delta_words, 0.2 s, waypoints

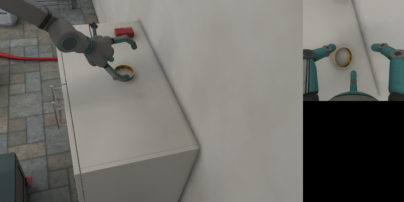R -35 736 893, 64 63 43, 75 -39 -53, 117, tips 0 -68 179, 59 34 179, -59 34 179. Camera 812, 8 73 68, 99 -11 0

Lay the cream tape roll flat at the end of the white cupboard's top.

R right 9 down 18 away 6 tipaway 0 close 9t500505500i496497500m504498500
